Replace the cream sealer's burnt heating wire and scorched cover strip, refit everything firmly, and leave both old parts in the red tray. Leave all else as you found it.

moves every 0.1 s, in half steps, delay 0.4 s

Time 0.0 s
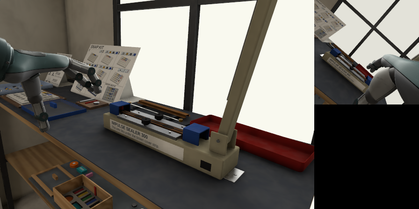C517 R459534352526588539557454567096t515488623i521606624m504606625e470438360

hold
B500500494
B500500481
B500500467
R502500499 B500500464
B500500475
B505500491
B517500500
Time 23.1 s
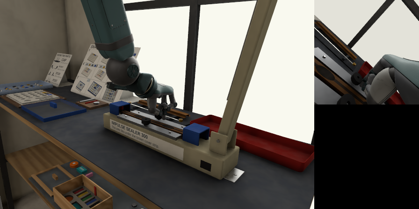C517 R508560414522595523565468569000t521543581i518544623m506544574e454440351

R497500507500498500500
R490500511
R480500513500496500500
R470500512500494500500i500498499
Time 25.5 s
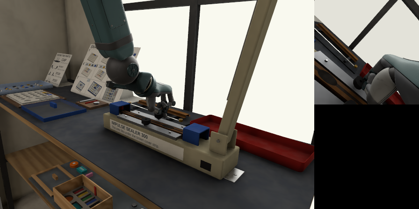C517 R506560416522595524564468570000t521544581i517550625m506544574e453440352

R488500481i502486496
R505498482500502500500i500497499
R520500487500504500500i500501500
R530500488500506500500i499503501
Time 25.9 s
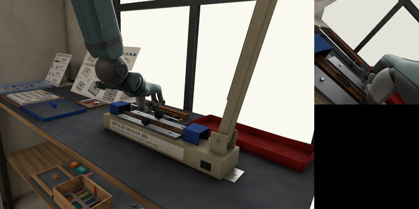C517 R498560417521595525560467573000t521544580i517553626m506544574e450439353

R540500491500508500500i500502501
R544500498500506500500i499503501
R540500507500506500500i499507503
R532502513i498509504
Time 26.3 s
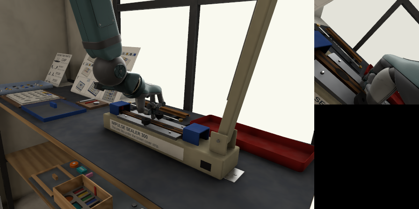C517 R499560414522595524562467572000t521543580i518543623m506544574e451438352

R514500515500500500500i498510503
R497500514500498500500i499504501
R481500512500496500500i500502501
R469500511500494500500
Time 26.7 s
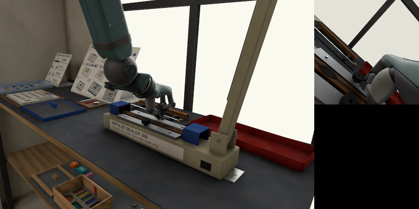C517 R507560413522595524565468569000t521544580i518544623m506544574e454439351

R459500507500492500500
R454502503500492500500i500496499
R458502494
R468502487500496500500i501489497
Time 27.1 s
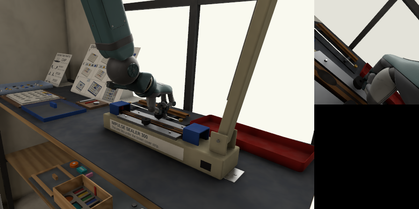C517 R506560416522595524563468570000t521544580i517551626m506544574e453440352

R484500494i501488497
R494496506500498500500i501492497
R499490510i500498499
R498480504
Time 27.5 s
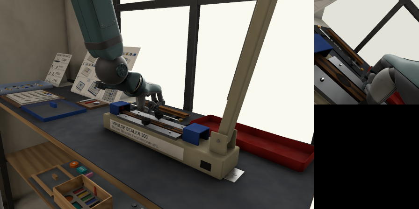C517 R498560417521595525560468573000t521544580i516555627m506544574e450439353

R491476489i500503501
R483476480
R472484471i500501501
R465490463
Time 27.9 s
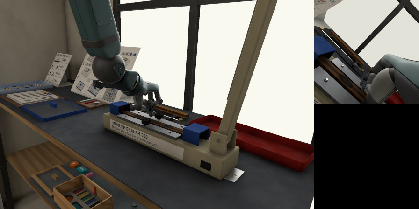C517 R497559418521595525559467574000t521544580i518546623m506544574e449438353

R468494466
R477496475
hold
hold
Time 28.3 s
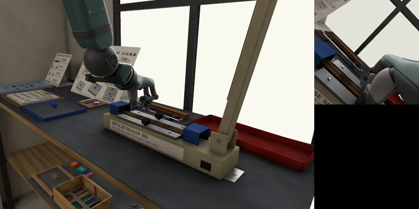C517 R493555414521595525559467574000t521544580i518548624m506544574e446433350

R500500500
hold
R499502498500500500500
R496510493
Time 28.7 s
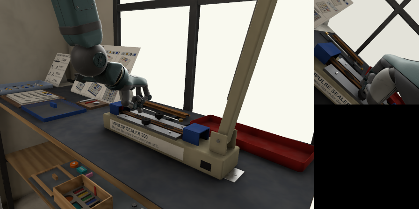C517 R488554408520595525559467574000t521544580i517548625m506544574e444431348

R492516491
R495520492
R498520497
R499520498
R499516498
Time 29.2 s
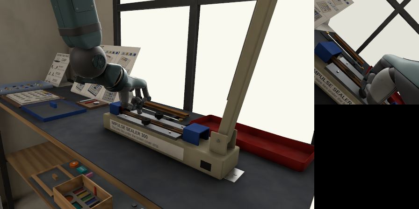C517 R488555407520595525559468574000t521544580i517548625m506544574e445431348

R501510494
R502504489500502500500
R502500484
R504500481500504500500
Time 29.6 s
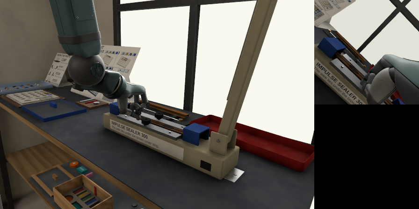C517 R487559407520595525559467574000t521544580i517548625m506544574e447434350

R516500480500506500500
R530500483500508500500
R540500491500508500500
R546500497500508500500
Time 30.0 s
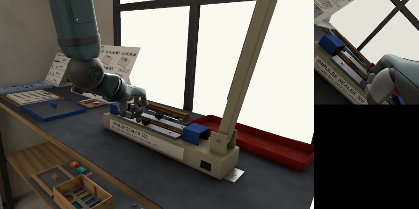C517 R487560404521595525560467573000t521544580i517548625m506544574e448435350

R545500507i499505502
R537500517
R520500520i498507503
R500500519500498500500i499506502
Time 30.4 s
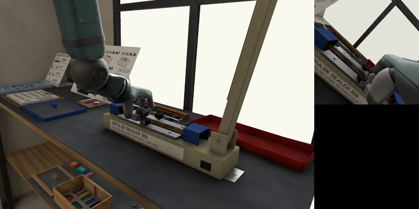C517 R493560401522595524564468570000t521544580i519540621m506544574e450435349

R482498516500494500500i500503501
R471500514500492500500i500501500
R460500509500492500500
R453502501500492500500
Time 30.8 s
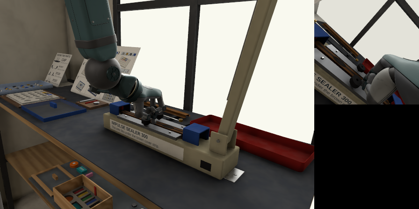C517 R499560404522595524565468569000t521544580i517547624m506544574e452436349

R454502491498494501500i501495499
R462502482i501491498
R483500478i501490497
R504500481500504500500i501492497
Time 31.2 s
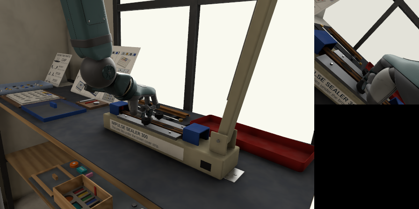C517 R493560407522594525561467572000t521544580i516556627m506544574e450436350

R520500487500506500500i500498499
R530500488500508500500i500502501
R540500491500508500500i499505502
R546500497500508500500i498508503
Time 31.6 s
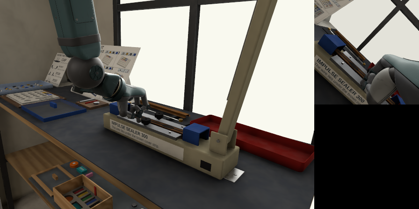C517 R488560404521595525560468573000t521544580i517547624m506544574e448434350

R542500506i498509504
R532500513502504499500i497513505
R515500516502500499500i497513505
R497500514500498500500i499507502
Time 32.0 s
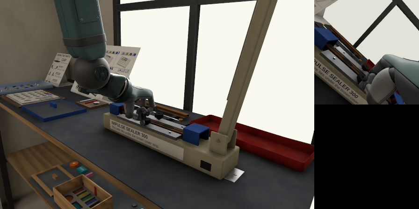C517 R493560401522595524564468570000t521544580i519537620m506544574e450435349

R481500512500494500500i500499500
R470500512500494500500
R462500508500492500500
R454500503500492500500i501492498
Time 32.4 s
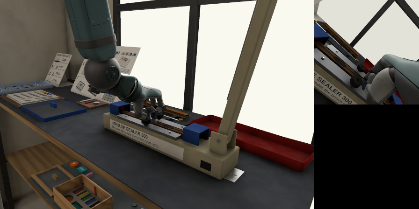C517 R498560404522595524565467569000t521544580i517551625m506544574e452436349

R456502495498494501500i502488497
R467502486498496501500i503484496
R484500479i502484495
R503498482500504500500i501491497
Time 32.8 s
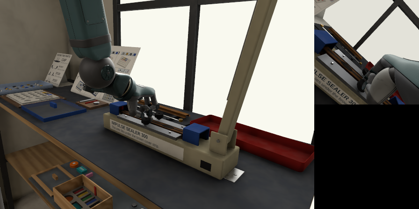C517 R494560406522594525562467571000t521544580i516558627m506544574e450436350

R520500487500506500500i500501500
R530502488500508500500i499504502
R540500491500508500500i499503501
R546498497500508500500i499507503
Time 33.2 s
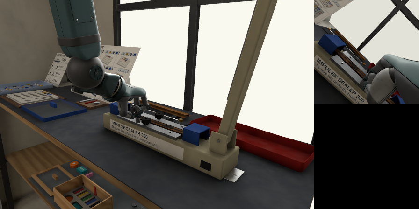C517 R488560404521595525560468573000t521544580i518544623m506544574e448434350

R542498506i498511504
R532500513502504499500i498510504
R515502516502500499500i499507502
R497500514500498500500i499507502
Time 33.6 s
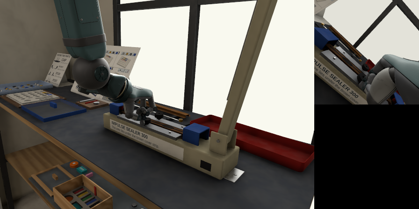C517 R493560401522595523564468570000t521543581i519537620m506544574e450435349

R481498512500494500500i499503501
R470500512500494500500i499503501
R459500510500492500500i500501500
R453500504500492500500
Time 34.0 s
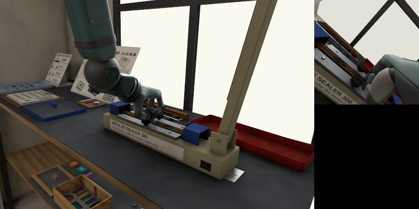C517 R498560404522595524565468569000t521543581i518545624m506544574e452436349

R455502493498494501500i501494499
R466502484498496501500i501491498
R484500479500500500500i501490497
R505500482500502500500i501491497
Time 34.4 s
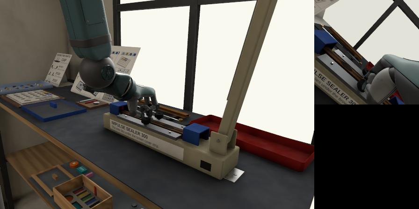C517 R494560406522594525562467571000t521544580i516558627m506544574e450436350

R521500484500506500500i501493498
R530500488500508500500i500499500
R540498491500508500500i499504501
R544500498500508500500
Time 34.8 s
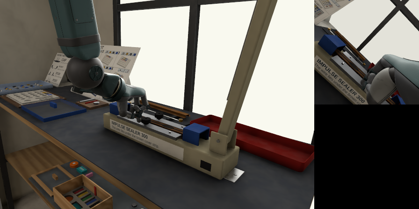C517 R487560404521595525560467573000t521544580i517548625m506544574e447435350

R542498506i498510504
R535498513i498512504
R516500518i498509503
R497500514500498500500
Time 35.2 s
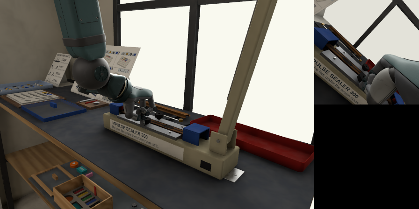C517 R493560401522595523564468570000t521542581i519538621m506544574e450435349

R481500512500496500500i500502501
R470500512500494500500
R460500509500492500500i500498499
R454500503500492500500i501493498
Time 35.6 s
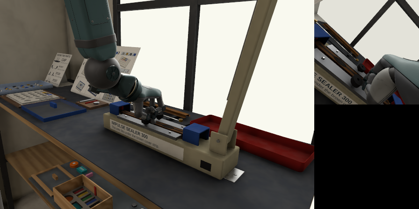C517 R498560404522595523565468569000t521544581i517547624m506544574e452436348

R458500494500494500500i502488497
R468500487i503484496
R484500482i502483495
R503500482500502500500
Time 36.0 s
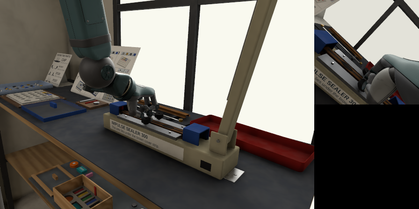C517 R493560407521595525561468572000t521544581i515560627m506544574e450435350

R519500485500506500500i500499500
R530500488500508500500i499503501
R540500491500508500500i500502501
R546500497500508500500i499505502
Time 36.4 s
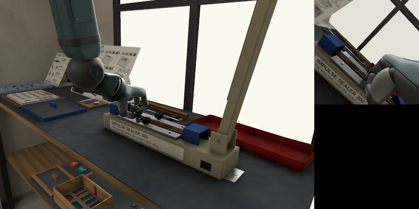C517 R488560404521595525560467573000t521544581i518545623m506544574e448435350

R542500506
R534500512500504500500i498512505
hold
Ri498509503
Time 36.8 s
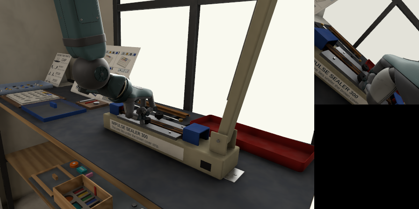C517 R493560402522595524564468570000t521543580i519537620m506544574e450435349

Ri499502501
Ri500499500
R499500503i500498500
R497500507500498500500
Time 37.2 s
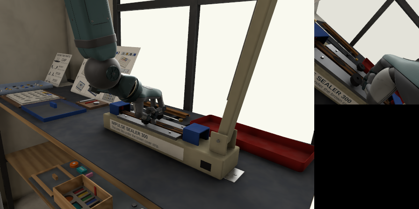C517 R499560403522595523565468568000t521544580i517547624m506544574e452436348

R491500513500496500500
R481500515500494500500
R470500512500494500500
R459500507500492500500
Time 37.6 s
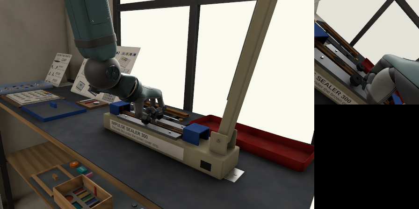C517 R499560403522595523565468568000t521544580i517548625m506544574e452436348

R452502503500492500500
R453502494500494500500i501493498
R464502485498496501500i502490498
R484500479498500501500i502489497
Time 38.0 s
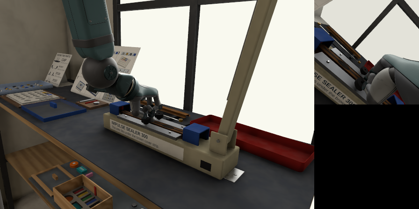C517 R495560406522595524563467571000t521544580i516555627m506544574e450436349

R505498482500504500500i501492497
R520500487500506500500i500498499
R530500488500506500500
R538500490500508500500i499506502
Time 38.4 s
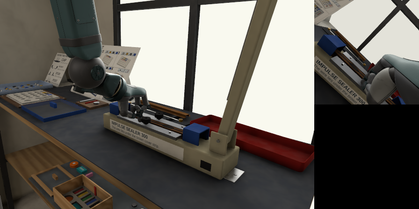C517 R487560405521595525560468574000t521544580i517549625m506544574e448435351

R546500497500508500500i499508503
R543500508
R536502515502504499500i498512504
R516502518502500499500i498510503
